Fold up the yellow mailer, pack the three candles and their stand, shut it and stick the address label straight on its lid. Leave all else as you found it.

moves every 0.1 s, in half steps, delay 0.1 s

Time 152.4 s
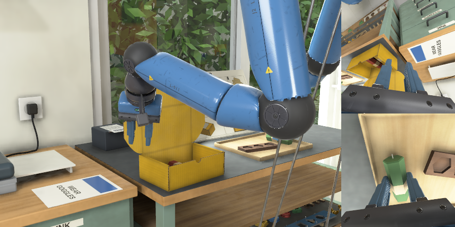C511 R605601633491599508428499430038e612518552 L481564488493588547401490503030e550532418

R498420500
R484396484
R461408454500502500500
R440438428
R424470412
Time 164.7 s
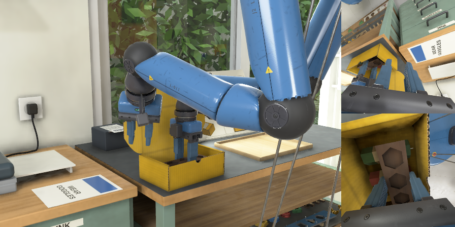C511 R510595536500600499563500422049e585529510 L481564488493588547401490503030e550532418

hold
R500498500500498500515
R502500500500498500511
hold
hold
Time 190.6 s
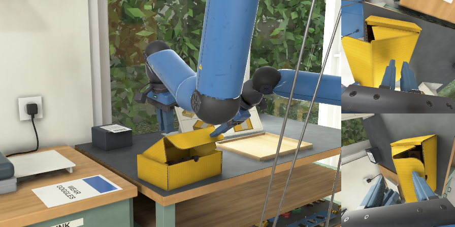C511 R526564537441564550537576447061e639531496 L494568539510596526435486575030e519530456

R478494486477488491500 L445516567491500491500
R480496484475488491500 L447516564491500491500
R480496484475488491500 L454522559491500493500
R480496484477488491500 L481544544495500494500
R482498484477488491500 L509568527
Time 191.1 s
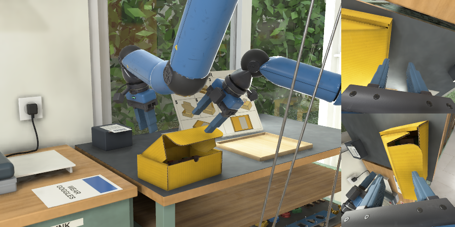C511 R520562533443578527550559436061e628533496 L480574556519597517435500576040e506517477

R482498484477488491500 L526580513500500500500
R482496486477490491500 L529574507
R489496491485494494500 L518546502
L506516501
L502502500
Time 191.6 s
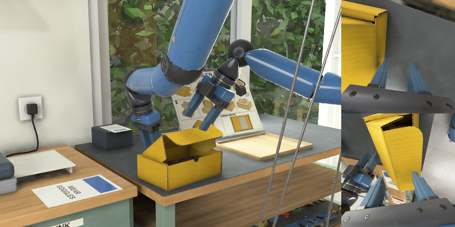C511 R516561529447585508559543432061e619534498 L485591559520597517435501576040e507516479

hold
hold
hold
R500502500
L500502500
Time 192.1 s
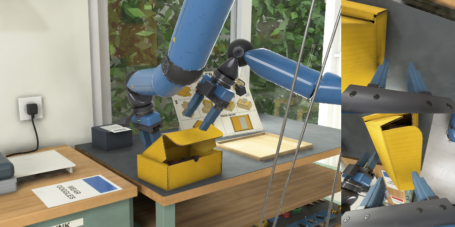C511 R516562529447585508559543432061e619534498 L485591559520597517435500576040e508516479

hold
R502500500
hold
hold
R496514504512504501500 L507504493
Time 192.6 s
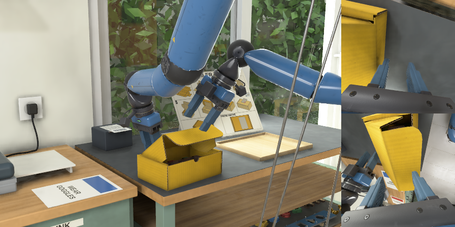C511 R516562529447585508559543432061e619534498 L485591559520597517435500576040e508516479

R491528511522508502500 L515508486
R493526509523506505500 L511506489
R494520505521504510500
R495518507517504508500
R493516509515504504500
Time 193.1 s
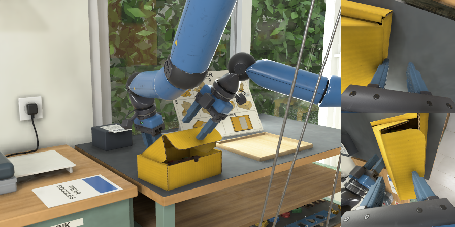C511 R514568532444578527553559439061e624534497 L487592557520597517435500576040e509518477

R491516511508504499500
R491516511501504494500
R489520511492504487500
R489524513486504479500
R489530511470502469500
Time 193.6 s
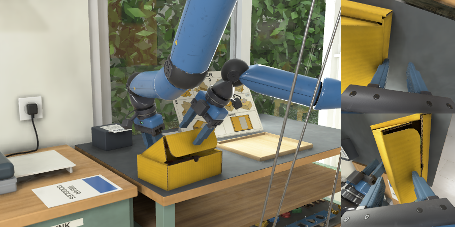C511 R512573534453584527556552435061e617534499 L487592557520597517435500576040e509518477

R491534509460500464500
R493528507471500475500
R498522502487500487500
R502520498
R504520496502500502500
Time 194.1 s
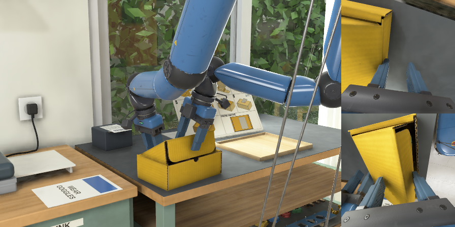C511 R511580536470595509563526427061e603534504 L487593557520597517435500576040e509518477

R502514498502500502497 L502500500
R500508500500498500509
hold
R500504500498500500500
R500504500
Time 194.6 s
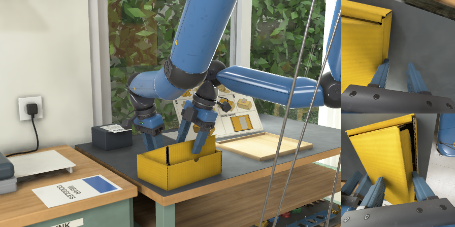C511 R511582535469595510563528427059e605534503 L487593557520597517435500576040e509518477

hold
hold
hold
L487460491500500500460
L474422483
L475412475500498500500
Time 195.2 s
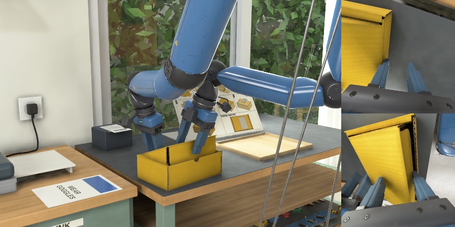C511 R511582535469595510563528427061e605534503 L485587556520597517435500576040e509520474

L486420463502498502500
L512444444505498506500
L536468429505498508500
L550482422507498507500
L550490422507496509500
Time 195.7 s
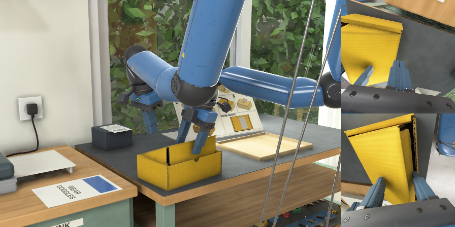C511 R511582535469595510563528427061e605534503 L488571542515597521434494574000e517529457

L546510428505496508500
L541528439505498506500
L526528463
R500498500 L511520487
R504482500 L504510498
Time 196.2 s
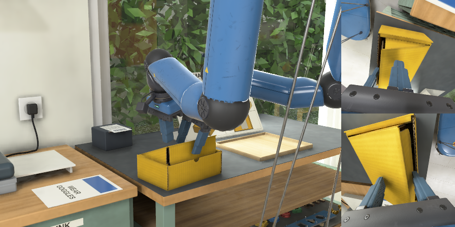C511 R512582535469595510563528427061e605534503 L498575526509596526432486572000e527534440

R508462499 L500506500
R508450499 L504510496
R516454500504502502500 L505520493
R545468525524518515500 L505526493
R576480552544534529500 L505526493
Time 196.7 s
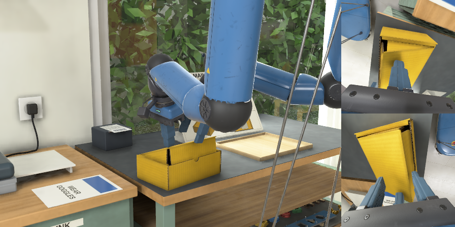C511 R514572535469594511562529427060e606534503 L499578526509596526433487573000e527534439

R592482562552536532500 L506524495
R592480566552530530500 L506524495
R577480578552524530500 L504522496
R556480590552518528500 L504520496
R532480603549516527500 L502518498
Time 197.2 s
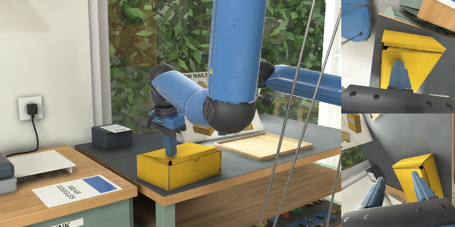C511 R538567555455563563524577441060e640530489 L500584524509596526433486573000e528534437

R513478611545512527500 L500514498
R499476615543506523500 L500508498
R492474612538502520500 L500502500
R492478591530496515500 L500486500
R491484567521492508500 L498470500
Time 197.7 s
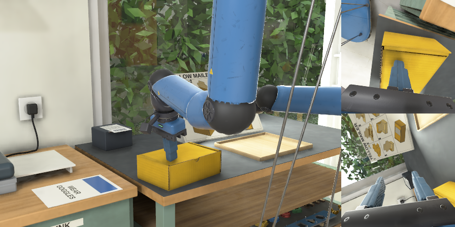C511 R540560585450523583502597474060e629532486 L500587524509596526433487573000e528534436

R492486557515492504500 L498460502
R494484557515492504500 L500458502
R490482572514486502500 L495448511
R486480590514478498500 L486436522
R486478590509476495500 L483440528
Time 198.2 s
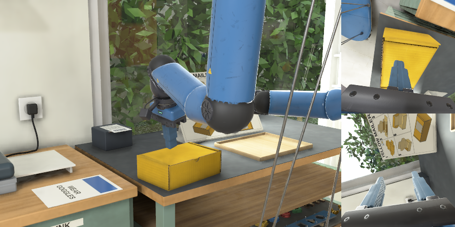C511 R537555604440509579500599490060e616534495 L499574526509596526433486573000e526534441

R486488576503476490500 L485452530
R487494566498476486500 L485456528
R479512563490472481500 L483450528
R467538562477464470500 L481440532
R475536543479472474500 L485456524
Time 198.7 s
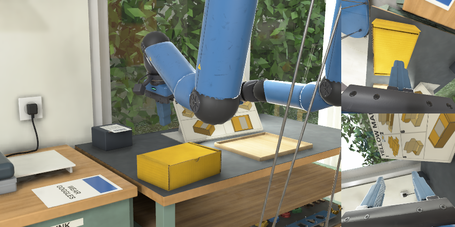C511 R532555624423520560516598489060e606532519 L494559534509596526433487573000e521531453

R490516517488490487500 L491484511
R498504500 L498498502
hold
hold
L502498498
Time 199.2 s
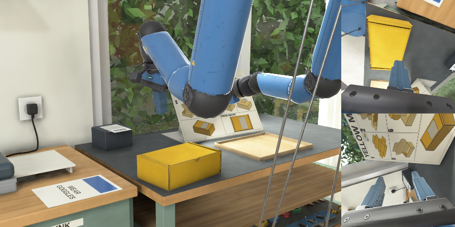C511 R530559628420531552526595483060e605531523 L493555536509596526433487573000e520530455

B500500502
B501498510
B502494523
B502491538
B502488550
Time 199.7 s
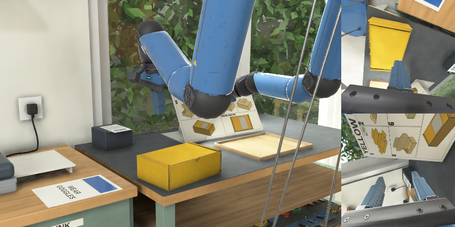C511 R522559627418531548527595484060e601531526 L490555533508596526429487569000e521530452

B503486560
B504484566
B504484570
B504484569
B504484566
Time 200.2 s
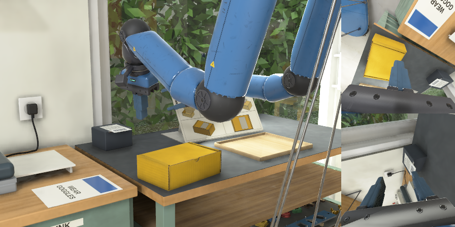C511 R485559613409531526530595491060e586531535 L477555514501596527414487550000e527530443

B504486560
B503489551
B502491539
B501494524
B500498510
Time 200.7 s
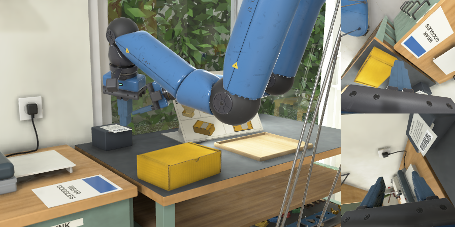C511 R459559596405531508531595497060e574531539 L470555498496596527406487532000e532530438

hold
hold
hold
hold
hold
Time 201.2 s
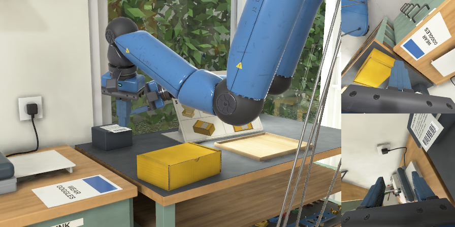C511 R458559595405531507531595498060e574531539 L470555497496596527406487531000e532530438

R500504500 L500504500
R500516500e500516500 L500516500e500516500
R500530500e500534500 L502530500e500534500
R500544500e500542500 L502544500e500542500
R500552500e500540500 L500552500e504542498
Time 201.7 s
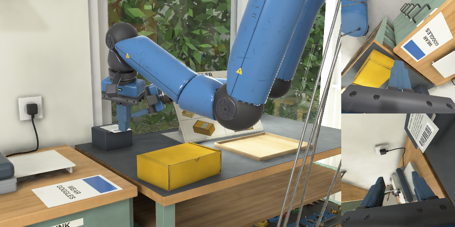C511 R458564595405531507531595498060e574537539 L470560497496596527406487532000e533536438

R500546500e500540500 L498546500e502540498
R500540500e500540500 L500540500e500540500
R502536500e500540500 L502536500e500540500
R502538500e500540500 L502538498e500540500
R500532500e502540500 L500532498e498540500
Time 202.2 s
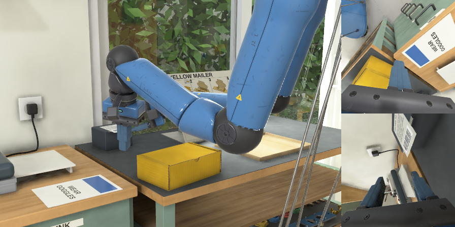C511 R458576595405531507531595498060e574548539 L470573497496596527406487532000e533547438

R500520498e502534498 L500520500e496532502
R500506498
hold
hold
hold
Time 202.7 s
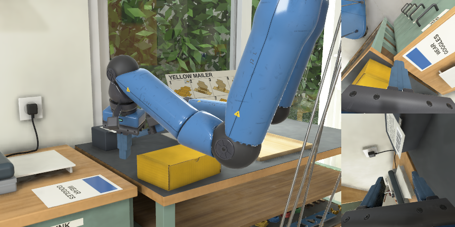C511 R458580595405531507531595498060e574552539 L470576497496596527406487532000e532551438

hold
R505496509500502500500 L517494530500510500500
R510494519500504500500 L535486560500520500500
R512494521500506500500 L540484572500524500500
R512492521500506500500 L542484570500526500500
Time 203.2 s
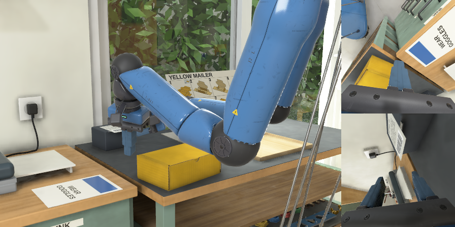C511 R460579597405531509531595497060e575552539 L475574505498596527410487541000e531550443

R513492523500506500500 L542484570500526500500
R512492521500506500500 L540484568500524500500
R510492519500506500500 L538484568502524500500
R510492519500504500500 L540484568502524500500
R512492521500504500500 L542484570500524500500
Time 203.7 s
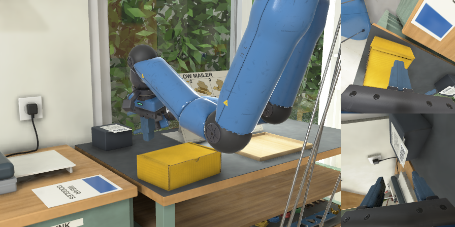C511 R463577603406531514531595495060e576552540 L486570525505596527422487561000e530546454

R512492519500506502500 L537484564500522500500
R507496511 L523490540502514500500
hold
hold
hold
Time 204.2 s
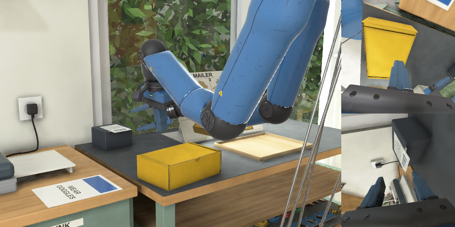C511 R465576607406530517530595494060e576552540 L493568536508596526431486571000e529544460

hold
R500498500
L500498500
R500498500
hold
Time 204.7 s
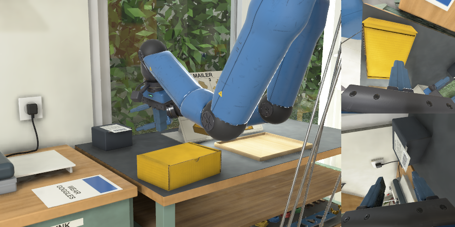C511 R465576607406530517530595494060e576552540 L493568536508596527431486571000e529544459

hold
R492514499503500512464
R484528500505500526500
R484536504505500530500
R485534506505500528500
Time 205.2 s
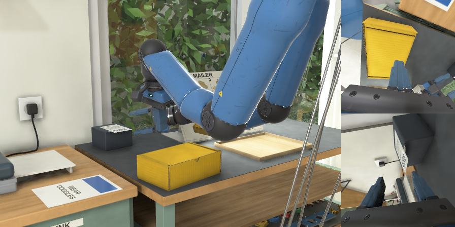C511 R462581606403515517515599497059e574552542 L493568535508596527431486571000e529544459

R482532504505500526500
R471522507504502520500
R459510509501502512500
R460502506
R472500505
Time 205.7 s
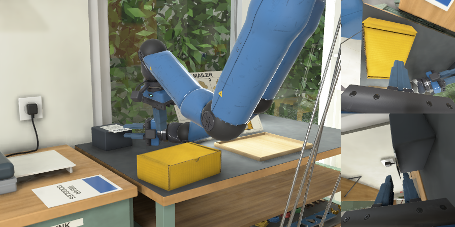C511 R453586609402500518500600499024e562545551 L492568535508596527431486571000e529544459

R486500502
hold
hold
R502500500502500500476
hold
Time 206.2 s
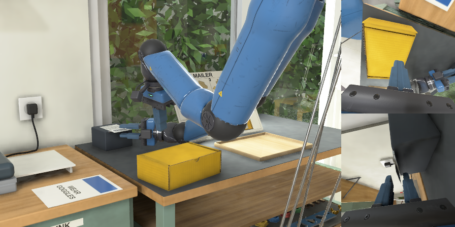C511 R452586609402500518500600500024e560544553 L493568535508596527431486571000e529544459

hold
R500498500
hold
hold
hold
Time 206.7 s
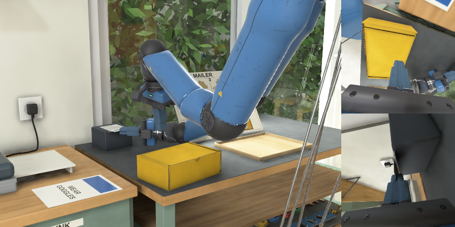C511 R452586609402500518500600500000e560544553 L492568536508596527431486571000e529544459

hold
R502496498
R507474491
R514448482
R523434473
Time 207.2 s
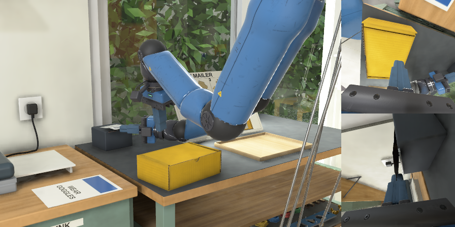C511 R453581607402500518500600500000e565548548 L492568536508596527431486571000e529544459

R535436458
R548448444498498500500
R557472433
R562492427
R562500425500498500500
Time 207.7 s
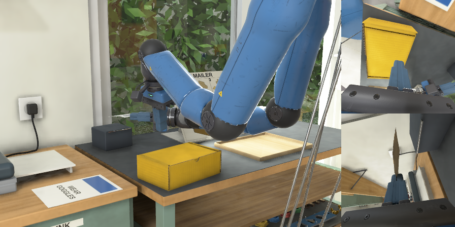C511 R466570591402501518501600499000e584555530 L492568535508596527431486571000e529544459

R562500425498498500500
R564500424498498500500
R564500424
R562500425500496500500
R562500427
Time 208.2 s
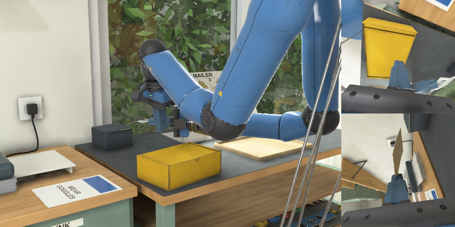C511 R484570570401503516502600498000e605554514 L493568535508596527431486571000e529544459

R562500425498498500500
R560502425498498500500
R560500425
R558500425498498500500
R556500429
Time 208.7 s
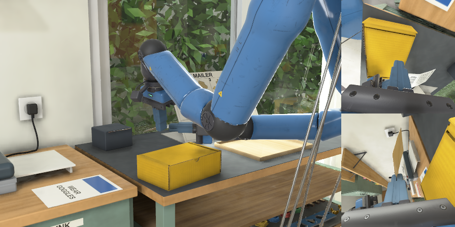C511 R501570549401503515503600497000e627547505 L493568535508596527431486571000e529544459

R555500437500498500500
R543500455500498500500
R527500471
R520500478
R520500478
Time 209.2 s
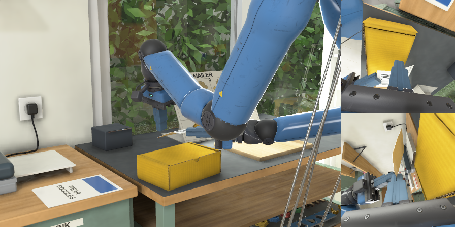C511 R512571537401504514503600496000e642540509 L493568535508596527431486571000e529544459

R520500478500498500500
R520500478
R518500484
R509500493
hold
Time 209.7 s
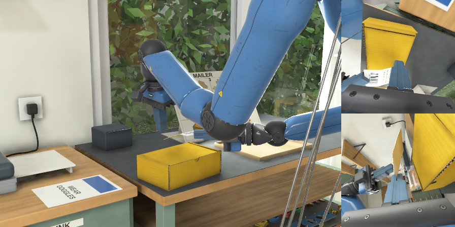C511 R516571533401504513503600496000e648537515 L493568535508596527431486571000e529544459

hold
hold
R500508498498500498500 L505506509494500501500
R500518498 L512512519490500503500
R500522500498502498500 L515514524488502503500
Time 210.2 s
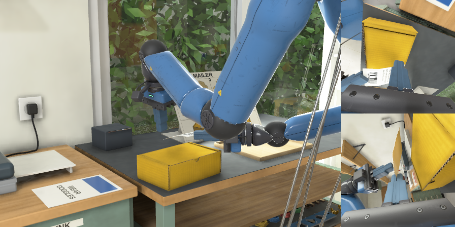C511 R516573532401505512504600496000e647538515 L494569537507597523431488571000e529542462

R500522502 L513514523488502503500
R500522500498500498500 L513512523488500503500
R500520500 L512514521490500503500
R502520500498500498500 L512514521490502503500
R502520498498500496500 L512512521488502503500
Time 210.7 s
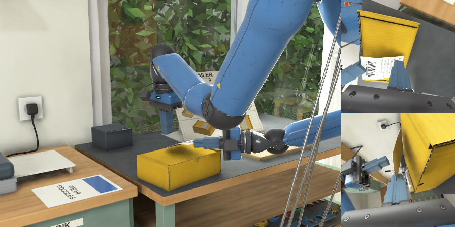C511 R516579533401506513505600493000e645539516 L497573544505599512432494573000e530539469

R500522500 L515512523488500503500
R500520502498500498500 L515516523490500503500
R500512500 L521522526
L527530527498500500500
L522542520
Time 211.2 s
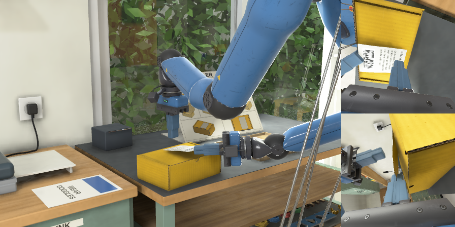C511 R516583533401508513507599492000e644540516 L503579551503600505432499574000e532535475

L511550511
L506542503
L502524500
L500510498
hold
